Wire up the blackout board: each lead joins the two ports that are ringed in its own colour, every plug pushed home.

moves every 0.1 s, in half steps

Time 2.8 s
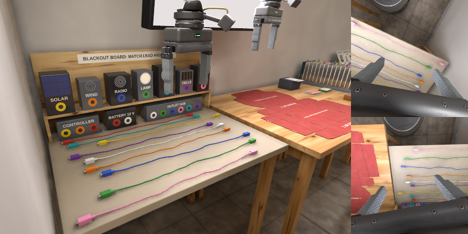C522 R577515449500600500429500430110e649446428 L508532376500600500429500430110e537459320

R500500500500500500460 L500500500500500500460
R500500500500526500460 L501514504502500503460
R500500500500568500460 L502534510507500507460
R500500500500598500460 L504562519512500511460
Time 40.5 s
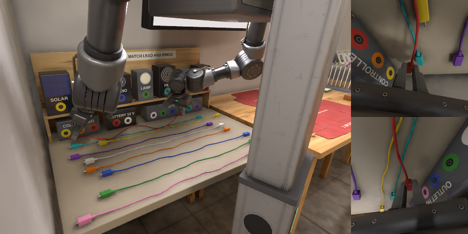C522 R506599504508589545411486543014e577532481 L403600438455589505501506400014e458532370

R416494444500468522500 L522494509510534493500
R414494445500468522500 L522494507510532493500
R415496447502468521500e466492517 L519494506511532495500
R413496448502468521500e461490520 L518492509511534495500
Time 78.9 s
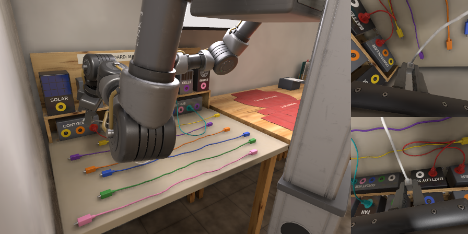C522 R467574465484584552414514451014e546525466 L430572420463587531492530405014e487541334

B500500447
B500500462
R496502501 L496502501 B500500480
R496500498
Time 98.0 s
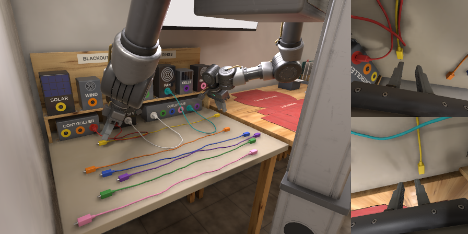C522 R561596516536590526444498583025e609533470 L431597436456589487534503406028e475526373

R472498547 L477494539497510486500
L494498514499504494500
hold
hold
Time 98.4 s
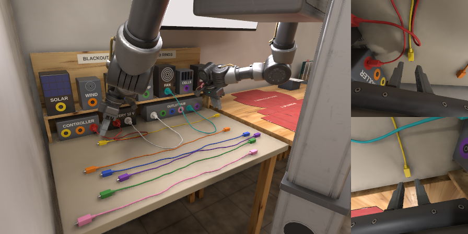C522 R558596523534591524443500582025e603534469 L429596441462591487529499404028e475522380

R500500500500500500500
L497500499
hold
R500504500500502500500 L494506496
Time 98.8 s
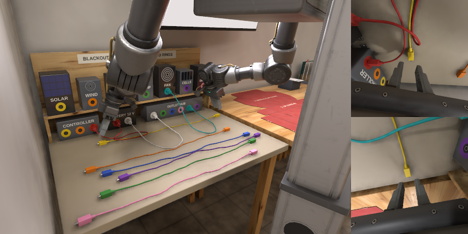C522 R558596523534591524443500582025e603534469 L429596441461591487529499404028e475522379

R499510498 L488518490502502499500
R498518496500506500500 L483530488
R496526497500508500500 L484536490500502500500
R497530499500508500500 L491536496
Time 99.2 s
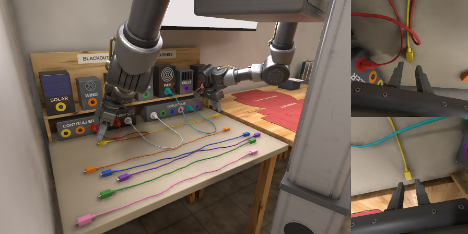C522 R557599522535591522446500584025e600535468 L426601439462592488528499404028e475522380

R499530498500506500500 L497536499
R501526497 L506528504
R499522498 L513514507
R499518498 L516504510
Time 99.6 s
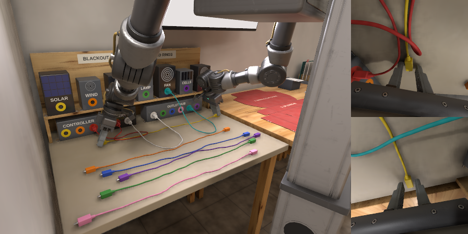C522 R557605522535591521449500586025e597536467 L426607440461591488528499404028e476519385

R498514501 L515500508
L510500506
R500502500 L506500504
hold
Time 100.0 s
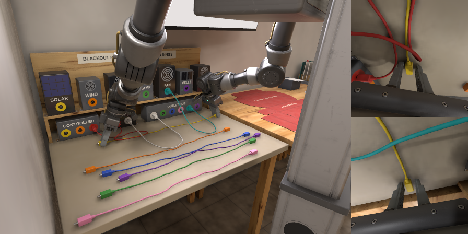C522 R557607522535591521449500586025e596537466 L429607441461591488528499404028e477518387

hold
R500500500500500500475 L499500498500500500472
hold
hold
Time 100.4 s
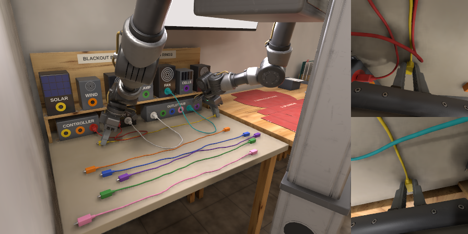C522 R557607522535591521449500586014e596537466 L429607441461591488528499404014e477518387

hold
hold
hold
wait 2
R503476487 L506480490e495528458
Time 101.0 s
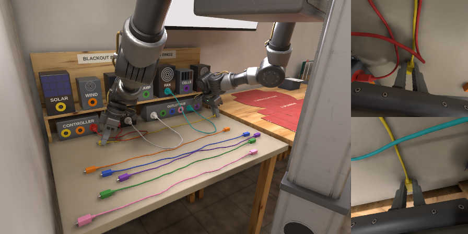C522 R557607522535591521449500586014e596537466 L429607441461591488528499404014e477518387

R509452473 L513462478
R520440452500498500500 L524456454500494500500
R530440431500494500500 L532460439500486500500
R538444420500492500500 L538466429500482500500
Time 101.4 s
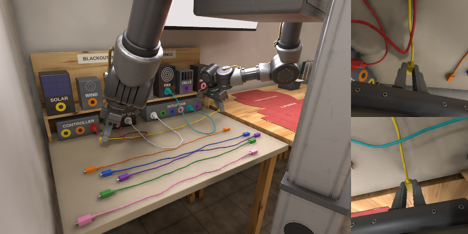C522 R561595511534591523446499584014e608534468 L434598432462592486534500406014e476528371

R540450419500492500500 L538470429500480500500
R542456419497490499500e578470503 L537476432498482501500
R544462418497490499500 L535482436498484501500
R546468414499488498500 L534488434497484499500
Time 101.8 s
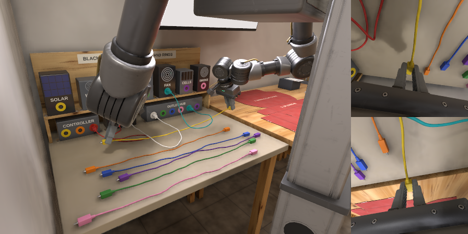C522 R570586495532591525440499580014e625528469 L441594418464591482545500410014e472532356

R546472414499488498500 L534490434499484498500
R546476414499488498500 L534492438500486500500
R544478422500488500500 L530494444500488500500
R535484440500492500500 L521496458499490498500
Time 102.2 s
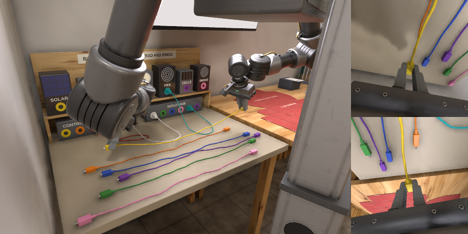C522 R579581478530591528433499574014e636519474 L448592406466591479553500415014e468533345

R522490460498496501500 L515496472
R510496479497498499500 L507498487498496501500
hold
hold
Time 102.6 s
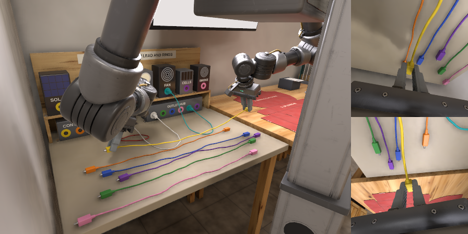C522 R581580474530591528432500573014e638517474 L449592404466591477555500416014e467533343

L500500500
hold
hold
hold
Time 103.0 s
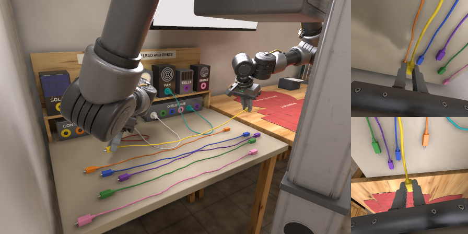C522 R581580474530591528432500574014e638517474 L449592404466591477555500416014e467533343

hold
hold
hold
hold
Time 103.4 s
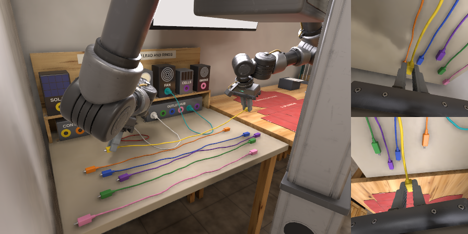C522 R581580474530591528432500574014e638517474 L449592404466591477555499416014e467533343

hold
R511500495501500502500 L504490521500510500500
R522500487 L506480544501520502500
R530500480 L513472565499528503500
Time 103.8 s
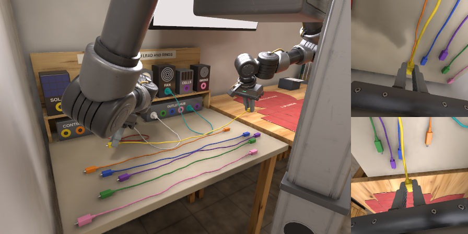C522 R584580472529591528432499573014e640515475 L450589409464591480547500412014e467532345

R529500478 L517472574497534504500
R532500475 L520474580496536504500
R530500476 L523480578493536504500
R528498475 L526486574490536503500
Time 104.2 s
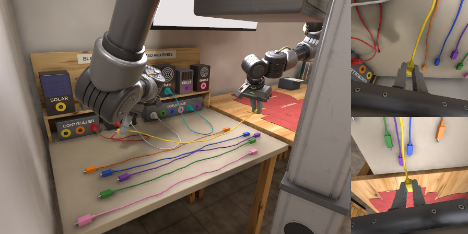C522 R590580468529591528432499573014e644511477 L454585425457589486524497403014e467530357

R527498478499500498500 L528490573490536503500
R517500485 L529494571489534501500
L528498569489534501500
R500500500 L523502564489534501500
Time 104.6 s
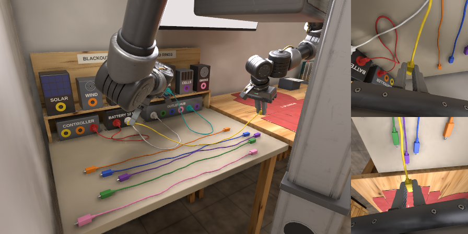C522 R593580465530591528432500573014e645509477 L460584440453588490499489401014e473528369

L519502555492530502500
L513500534496518502500
hold
hold
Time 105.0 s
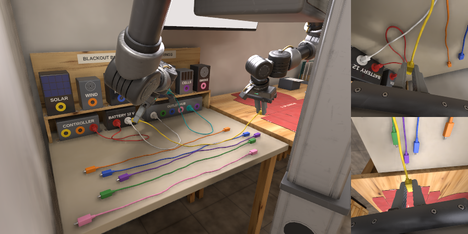C522 R593580465530591528432500573014e645509477 L462584446451587493488486402014e476526375

L499500498
hold
B504500504
B516500515
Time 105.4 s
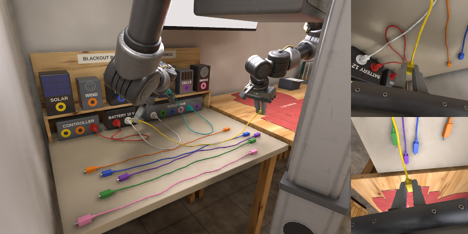C522 R592580466530591528432500573014e645509478 L461584446451587493489486402014e476526375

B532501531
R491500504 L490506503 B545502544
B552502549
B551502546
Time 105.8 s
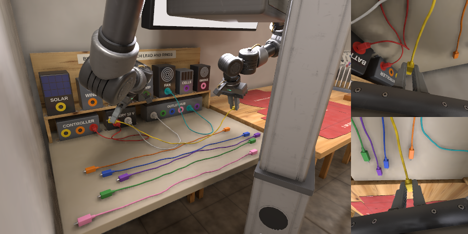C522 R563581480526591531423500564014e619509496 L436585444453587487501486401014e462526374

L501498497 B542501539
B528501527
hold
L510494497
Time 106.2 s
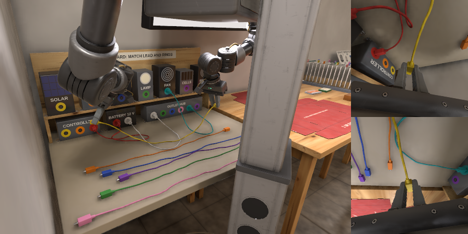C522 R548580485525591533419500559014e598509507 L424585441454587484508486401014e452526373

hold
hold
hold
hold
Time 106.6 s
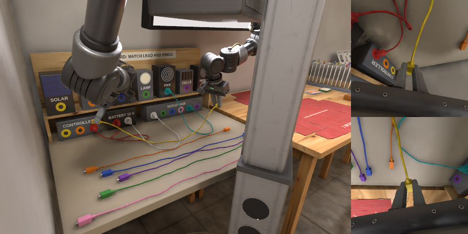C522 R549580485524591533419500559014e599509507 L425584441453587484508486401014e453526374

hold
hold
hold
hold
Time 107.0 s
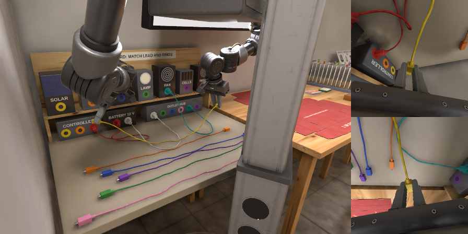C522 R549580485524591533419500559014e599509507 L425584441453587484508486401014e453526374

hold
R494500502500492500500 L498496494497504497500
R488502503501484502500 L499492490496508493500
R481502505501474504500 L499486482492512486500
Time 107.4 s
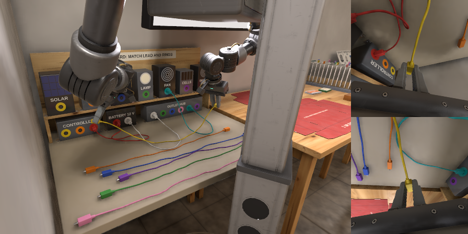C522 R548581486521591535415499553014e598509508 L425583440456588484504484401014e452526373

R474504505501466504500 L497484476489518482500
R466508499497462505500 L495484474490522480500
R460510490495462504500 L493488475492524479500
R452512478493462504500 L491490474495524481500
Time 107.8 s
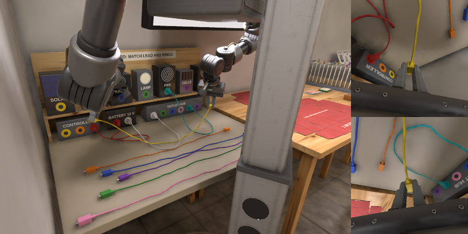C522 R540582485508592537404497529014e593508513 L424580434466593484485478404014e453529367

R441514469489462505500 L491494475497526482500
R432518457485464504500 L487498477501526483500
R421520447483466505500 L484504480503528482500
R412522439481470505500 L482508480506528486500
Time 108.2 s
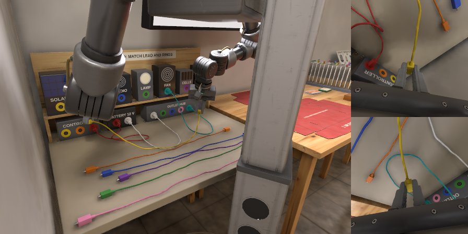C522 R526586476497596528400496504014e588515508 L421580430476597491464482408014e457533362

R405520435479474508500 L481510483509528487500
R403518434477478508500 L479512483510528491500
R399514437480480512500 L478514488510530493500
R396514440483484513500 L476520488513530494500
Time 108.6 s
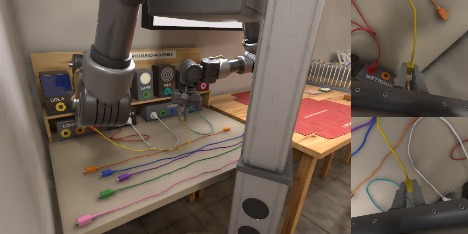C522 R506590462488598512401489490014e587530485 L416583427482598502445492417014e463536358

R390510448486484516500 L473524491513530496500
R390506454487486520500 L472528495515528500500
R389504460490488524500 L468528498514528504500
R384498470492488525500 L469530502513528509500
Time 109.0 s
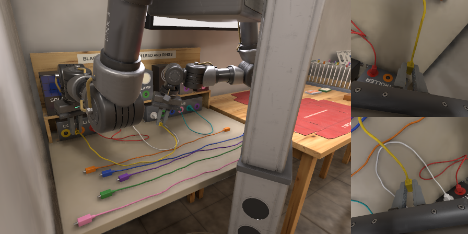C522 R483591454473596502405474482014e576538464 L410588426483597516429499430014e469538358

R383494477495488528500 L467532507512526513500
R382488487498490532500 L466534512509524516500
R384484501503490534500e444510507 L465534516506522521500
R389480512508488535500e449506525 L467530522501518525500
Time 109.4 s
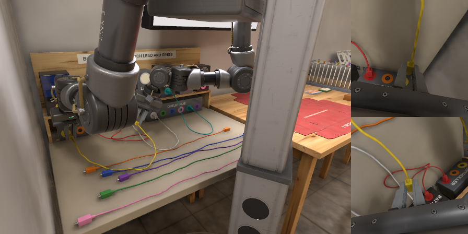C522 R458589452453588500415454474014e563542456 L403595429474594524419493442014e466537355

R398478520510488537500e454504536 L471528523495514528500
R404474529514488536500 L476524525492508529500
R414472532515488533500 L479520522489504528500
R431476530514490527500 L483514521488502524500
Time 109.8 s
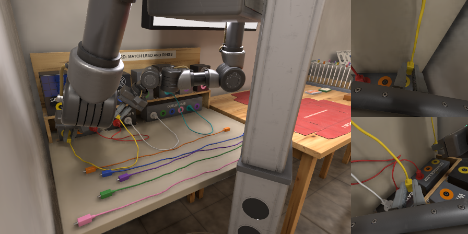C522 R441584456435576502428440464014e554542463 L399600433460589521418475448014e457535355

R454484521510494520500 L487510514490500517500
R478492510 L494504508494500510500
hold
hold
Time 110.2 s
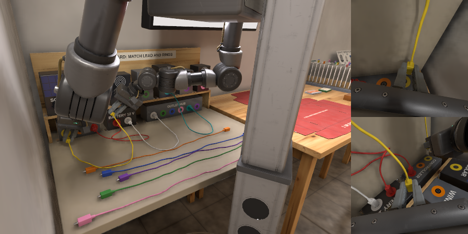C522 R435582459429570504435436459014e551542465 L397601435452586517421466449014e454533358

hold
hold
hold
hold
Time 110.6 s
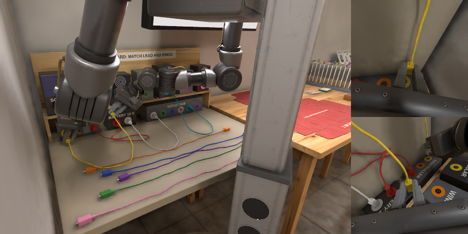C522 R435582459429570504435436459014e551542465 L397601435452586517421466449014e454533358

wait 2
R501500502 L493498512
R501500502 L487498527
L482498534
L480498533501500502500
